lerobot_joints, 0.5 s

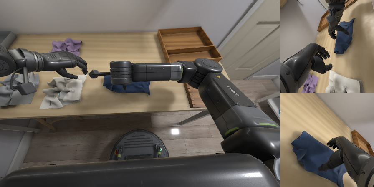R joints 80 9 -83 109 33 -103 90, 457 58 29, 2 0 -100, 100 -1 2, 88, tips 15 -5 125, 21 98 125, 4 98 126, -13 99 122, -27 98 106. L joints 78 82 -62 130 88 -52 -10, 431 246 123, 21 0 -98, -57 82 -12, 26, tips 15 -26 124, 21 -67 125, 4 -67 125, -13 -68 121, -28 -69 109. Torso joints 176. Base. Head -3 54. Camera 149 -2 475, 44 -3 -90, -5 -100 1
{"right_j1.pos": 79.8, "right_j2.pos": 9.2, "right_j3.pos": -82.5, "right_j4.pos": 109.5, "right_j5.pos": 33.4, "right_j6.pos": -103.0, "right_j7.pos": 89.7, "right_grip.pos": 91, "right_thumb_x.pos": 15.1, "right_thumb_y.pos": -4.9, "right_thumb_z.pos": 124.7, "right_index_x.pos": 20.8, "right_index_y.pos": 97.9, "right_index_z.pos": 125.1, "right_middle_x.pos": 4.2, "right_middle_y.pos": 97.7, "right_middle_z.pos": 125.6, "right_ring_x.pos": -12.5, "right_ring_y.pos": 98.9, "right_ring_z.pos": 121.9, "right_little_x.pos": -27.2, "right_little_y.pos": 97.6, "right_little_z.pos": 105.8, "left_j1.pos": 77.6, "left_j2.pos": 81.7, "left_j3.pos": -61.9, "left_j4.pos": 129.7, "left_j5.pos": 88.2, "left_j6.pos": -52.0, "left_j7.pos": -9.8, "left_grip.pos": 27, "left_thumb_x.pos": 15.1, "left_thumb_y.pos": -26.5, "left_thumb_z.pos": 124.3, "left_index_x.pos": 21.1, "left_index_y.pos": -66.9, "left_index_z.pos": 125.4, "left_middle_x.pos": 4.1, "left_middle_y.pos": -67.3, "left_middle_z.pos": 125.0, "left_ring_x.pos": -12.7, "left_ring_y.pos": -67.6, "left_ring_z.pos": 121.4, "left_little_x.pos": -27.7, "left_little_y.pos": -68.9, "left_little_z.pos": 108.9, "t1.pos": 175.8, "forward.pos": 0.0, "left.pos": 0.0, "turn_left.pos": 0.0, "pan.pos": -3.1, "tilt.pos": 53.7}

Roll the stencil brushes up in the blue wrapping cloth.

{"right_j1.pos": 78.6, "right_j2.pos": 9.5, "right_j3.pos": -83.5, "right_j4.pos": 109.1, "right_j5.pos": 32.0, "right_j6.pos": -101.9, "right_j7.pos": 89.9, "right_grip.pos": 91, "right_thumb_x.pos": 15.2, "right_thumb_y.pos": -4.7, "right_thumb_z.pos": 124.8, "right_index_x.pos": 20.7, "right_index_y.pos": 98.2, "right_index_z.pos": 125.6, "right_middle_x.pos": 4.2, "right_middle_y.pos": 97.9, "right_middle_z.pos": 125.6, "right_ring_x.pos": -12.4, "right_ring_y.pos": 98.4, "right_ring_z.pos": 121.7, "right_little_x.pos": -27.4, "right_little_y.pos": 99.3, "right_little_z.pos": 105.4, "left_j1.pos": 77.6, "left_j2.pos": 81.7, "left_j3.pos": -61.9, "left_j4.pos": 129.7, "left_j5.pos": 88.2, "left_j6.pos": -52.0, "left_j7.pos": -9.8, "left_grip.pos": 27, "left_thumb_x.pos": 15.2, "left_thumb_y.pos": -26.6, "left_thumb_z.pos": 124.3, "left_index_x.pos": 21.1, "left_index_y.pos": -66.9, "left_index_z.pos": 125.4, "left_middle_x.pos": 4.1, "left_middle_y.pos": -67.4, "left_middle_z.pos": 125.0, "left_ring_x.pos": -12.7, "left_ring_y.pos": -67.7, "left_ring_z.pos": 121.4, "left_little_x.pos": -27.6, "left_little_y.pos": -69.0, "left_little_z.pos": 108.9, "t1.pos": 175.7, "forward.pos": -0.2, "left.pos": 0.0, "turn_left.pos": 0.0, "pan.pos": -3.1, "tilt.pos": 53.7}
